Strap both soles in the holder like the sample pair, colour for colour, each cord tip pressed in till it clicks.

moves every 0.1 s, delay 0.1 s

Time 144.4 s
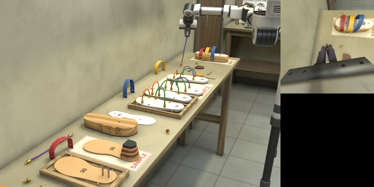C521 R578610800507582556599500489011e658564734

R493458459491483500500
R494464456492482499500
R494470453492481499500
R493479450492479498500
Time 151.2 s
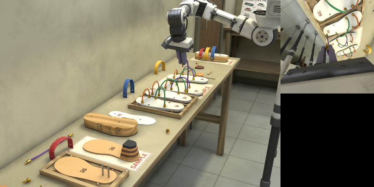C521 R548607617521594528421500561011e572550683

R503514505
R505515512501500499500e505498508
R508518520502500498500e509491511
R511520528503500498500
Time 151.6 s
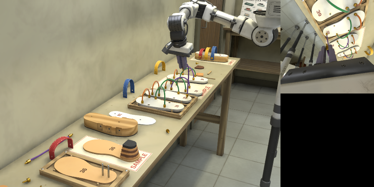C521 R549613619522593529421500561011e572551685

R512522533503500498500
R511523536503500498500
R507523537503500498500
R502522537503500497500
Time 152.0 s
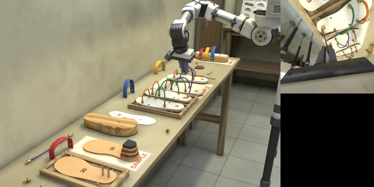C521 R554623633525591533421500561011e578552694

R494522535504500497500
R485522533504500497500
R477521528504500497500
R471521522504500497500e491504490
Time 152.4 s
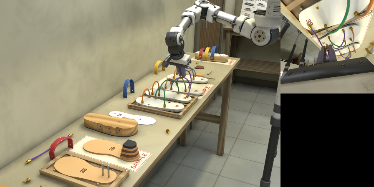C521 R551633648529588537421500561011e581556700

R468522513504500498500e484501479
R467520506504500498500e482507477
R471518500503500498500
R477516496502500499500
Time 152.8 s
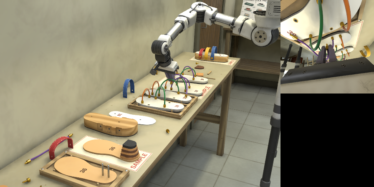C521 R538642655533584543421500561011e575559693

R484510495502500499500
R491506495
R496503497
hold
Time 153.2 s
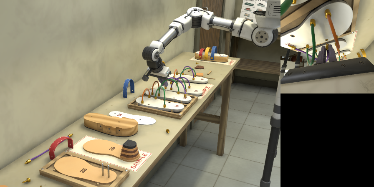C521 R531647653535582545421500561011e570564686

hold
hold
hold
R500502500
R500505500
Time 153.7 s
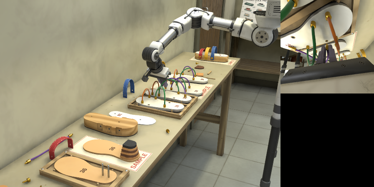C521 R531647653534582545421500561011e570564686

R500506500500500499500
R500506501
R501506501
R501505502
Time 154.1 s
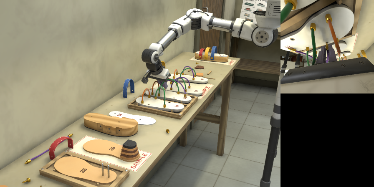C521 R531650653535582545421500561011e569566686

R501504501
R500504500
hold
R500501500499500500500
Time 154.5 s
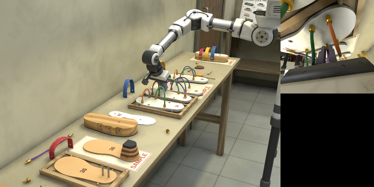C521 R531652654535582545421500561011e569567686

hold
hold
R500504499
R500506499
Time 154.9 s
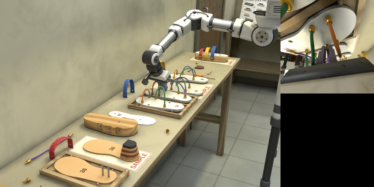C521 R531652654535582544421501561011e569567686

R500507500
R500509500
R500510499
R500510499
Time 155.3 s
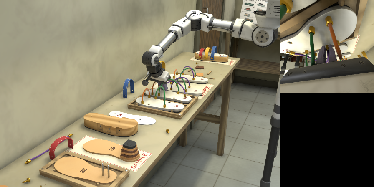C521 R531653654535582545421501561011e569568686

R499509499
R499509499
hold
hold
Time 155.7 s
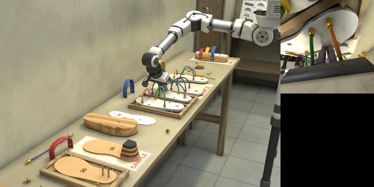C521 R531654654536582545421501561011e569569685

R499504499
R500500499498499501510
R500499499
hold
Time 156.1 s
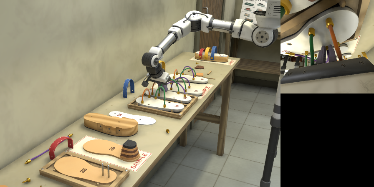C521 R531654654536582545421501561011e569568686

hold
R499500500
R498498499
R498495497
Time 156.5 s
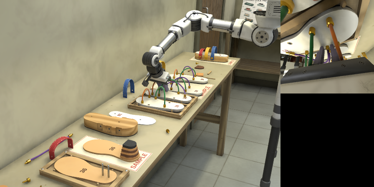C521 R531654654535582544420501561021e569568686

R497490495
R495485493
R496477491498499502500
R498470491495498504500
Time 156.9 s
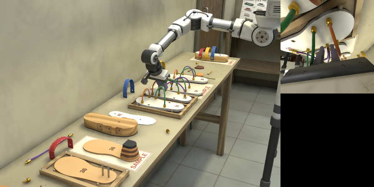C521 R529649652535583544420501561021e569566684

R502463492492497506500
R506460493489495508511
R511463493486494510500
R515468494482493511500
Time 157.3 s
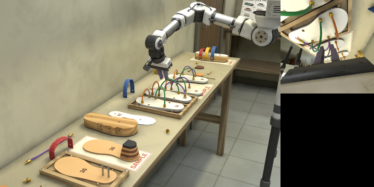C521 R530634648525590536417501556021e574556691

R517476494479492512500
R517485493477491513500
R518493493475490513500
R519499493474490512500
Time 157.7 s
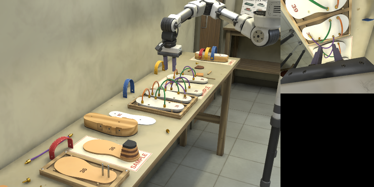C521 R537623645504600508411500546032e591551709

R519504493473490511500
R518509492473490510500
R518516492473490508500
R517524492474491507500
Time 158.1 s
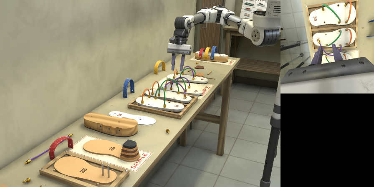C521 R545624642489594468405500532032e612569727

R515532492477492506500
R513536492482493505500
R510535492487495503500
R507531493491497501500
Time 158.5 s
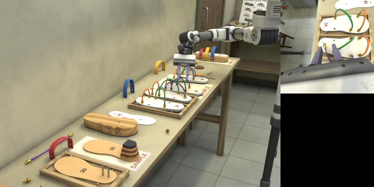C521 R552637638487577437402499520032e630597731

R504522494495498501500
R501514496
R500507498500500500500
hold
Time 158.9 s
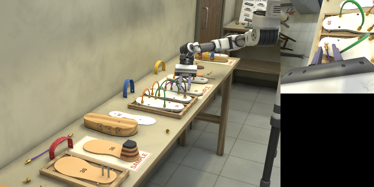C521 R554647635488570430401499516032e635607729

hold
hold
R501502500500500500492
R501504500501499499500
R501505499502499499500
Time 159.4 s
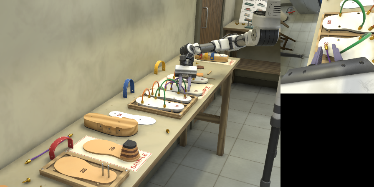C521 R554648635488570430401499516032e635607729

R501505499502499499500
R502505499502499500500
R502506499502499500500
R502506499
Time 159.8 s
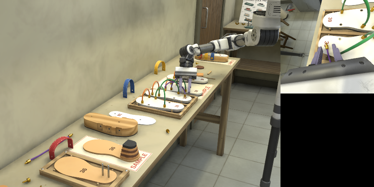C521 R555650634490572432401500515032e633607729

R501505499501500499500
R500504499
R500504499
R500505499
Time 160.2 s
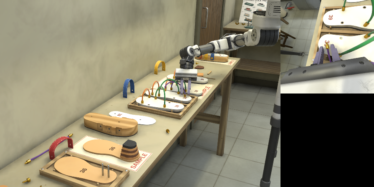C521 R555653634491574433401501514024e632607729

R500505499
R500504499
R500500500
hold
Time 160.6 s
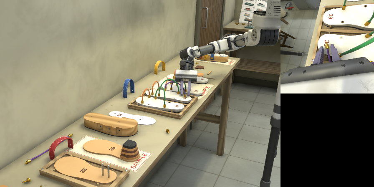C521 R555654634491573433401500514023e632607728

hold
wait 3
R500500500500499501476
hold
R500501499
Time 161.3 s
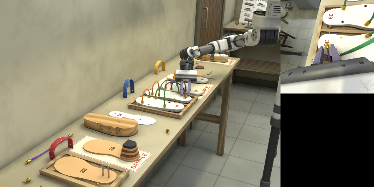C521 R555654634491574433401500514024e632607728

hold
hold
hold
hold
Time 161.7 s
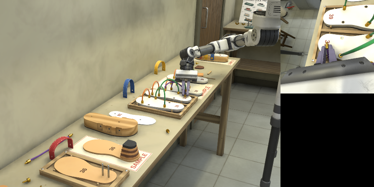C521 R555654633491573433401500513011e632607728

hold
R499497500501499500500
R499494500504499499500
R499489500508499499500
R498486499512498499500
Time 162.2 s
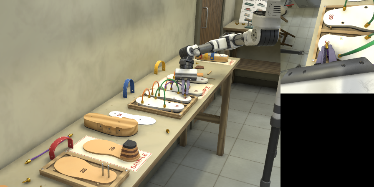C521 R555652634492576436401500512010e631605729

R496483499517497498500
R493480499522497497500
R491479498526496497500
R490480498529496498500
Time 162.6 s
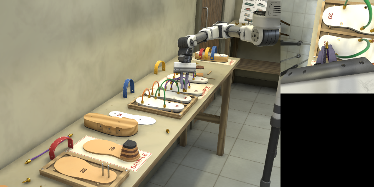C521 R553645634496589455400500509010e615588728

R490483497530496499500
R489487496530496499500
R488493496531496499500
R488498496531496499500
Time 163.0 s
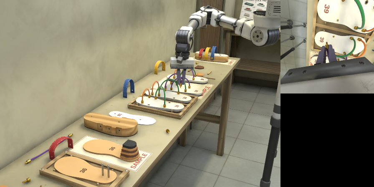C521 R548637632500600504400500502010e591565713

R489504496531496500500e457482441
R489510496530496501500
R491514495527496501500
R493515495524496501500
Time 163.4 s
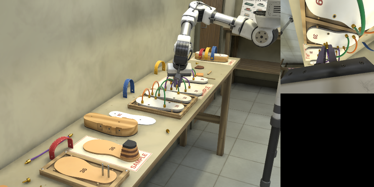C521 R543640631498588548400500496010e572556687

R495515496520497502500
R497513497515498502500e487506463
R498510498510498501500e493498473
R499506499506499500500e496497480
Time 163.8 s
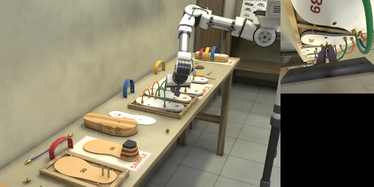C521 R541646629494571570400500491010e563559666

R500503500e498499489
hold
hold
hold
hold
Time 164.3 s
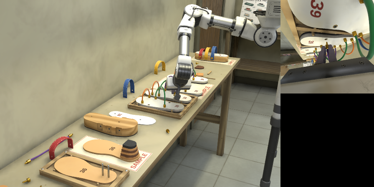C521 R541647629493569572400500491010e562558661

R500504500500500496500
R500507500501500492500
R500507501501500494500
R500506502
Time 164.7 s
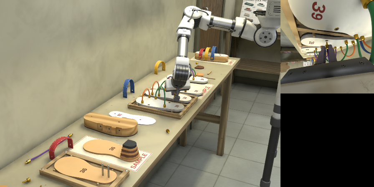C521 R541649629498568573401507491010e562560660

R500505502
R499504500
R500503500
hold
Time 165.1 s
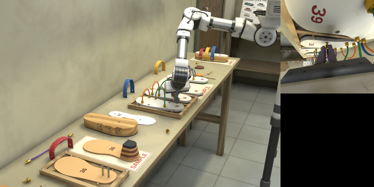C521 R541651630499568573401507491010e561561660

hold
R500504500
R500507500
R500509500
R500509500
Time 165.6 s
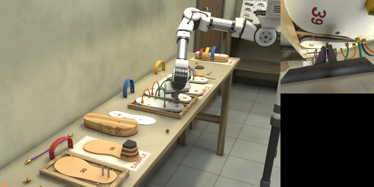C521 R541651630498568574401507491010e561562660

R500510500
R500511500
R500511500
R501509500
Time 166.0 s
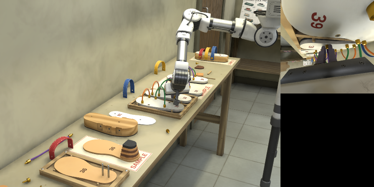C521 R541653630498567574401507491010e561563659

hold
hold
R500505500
R501502500497500499514
R501501500
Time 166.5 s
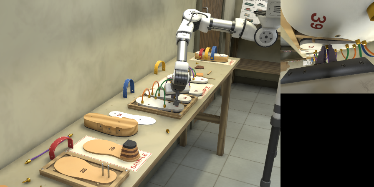C521 R541653630498567574401507491010e561563659

hold
hold
R500499499
R500498497
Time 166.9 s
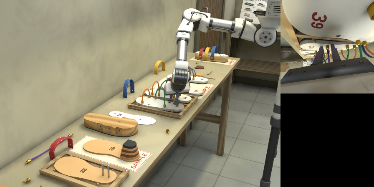C521 R541653630498568573401507491024e561563660

R500495495
R500490490
R500486485
R500483481
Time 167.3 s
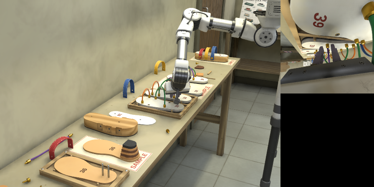C521 R541651627499569573401507491024e561562659

R500479479500500500512e501485484
R501473479e502482483
R501467481e503482486
R501465485
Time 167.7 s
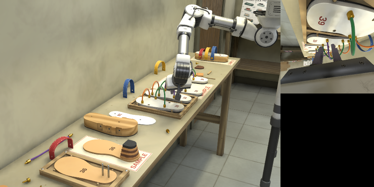C521 R541641618498569573401507491034e561556652

R500466488
R500473492
R500482496
R501491498
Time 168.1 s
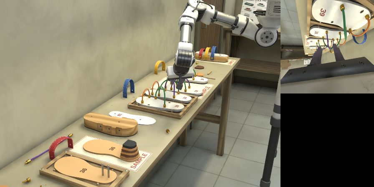C521 R541627613498569572401507491036e563549650

hold
R500500500501499500500
hold
R500500500500500500500
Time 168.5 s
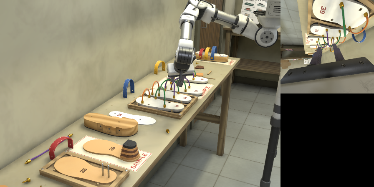C521 R541625612498568573401507491036e564547650

B500501500
B500503500
B500505500
B501508500
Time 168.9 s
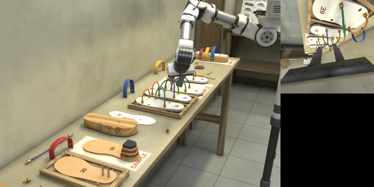C521 R541625612498569573401507491036e564547649

B501510500
B501512500
B500514500
R500500500 B501516500
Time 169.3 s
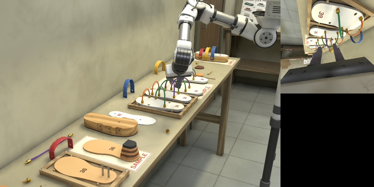C521 R539625608498568573401507491036e561547646

B501518500
B501520500
B501522500
B502524500
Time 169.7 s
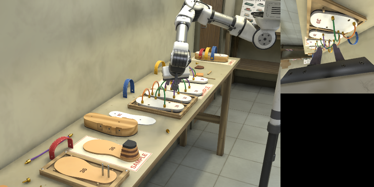C521 R535625601498569573401507491036e558547639

B502526500
B501527500
B501529500
B502531500
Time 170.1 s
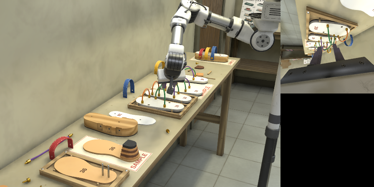C521 R529625591498568573401507491036e552547629

B502533499
B502534499
B502535500
B502537500
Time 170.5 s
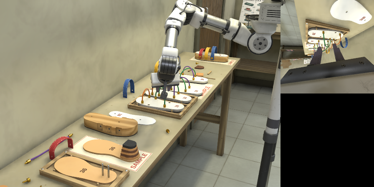C521 R522625578498568573401507491036e545547617

B502539500
B502540500
B503540500
B503541500
